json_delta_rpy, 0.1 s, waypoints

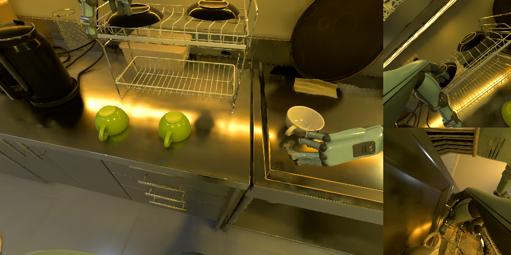R 486 -225 45, 76 38 -53, -56 80 -22, 27, tips 16 67 126, 26 111 127, 7 111 127, -9 63 72, -20 61 62. L 495 270 328, 0 0 -100, -100 0 0, 108, tips 16 -23 126, 25 -155 127, 6 -155 127, -11 -156 122, -28 -156 103. Camera 133 17 457, 63 14 -76, 22 -98 0

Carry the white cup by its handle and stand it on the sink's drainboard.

{"right": {"position": {"x": -58.2, "y": -2.7, "z": 56.2}, "rotation": {"roll": 0.1, "pitch": 0.1, "yaw": 0.2}, "thumb": {"thumb_x": 0.2, "thumb_y": -0.5, "thumb_z": -0.1}, "index": {"index_x": 0.0, "index_y": -0.2, "index_z": 0.0}, "middle": {"middle_x": 0.0, "middle_y": 0.2, "middle_z": 0.0}, "ring": {"ring_x": -0.2, "ring_y": 0.0, "ring_z": 0.1}, "little": {"little_x": 0.4, "little_y": 0.1, "little_z": -0.4}}, "left": {"position": {"x": -0.1, "y": 0.0, "z": -0.2}, "rotation": {"roll": 0.0, "pitch": -0.1, "yaw": 0.0}}}
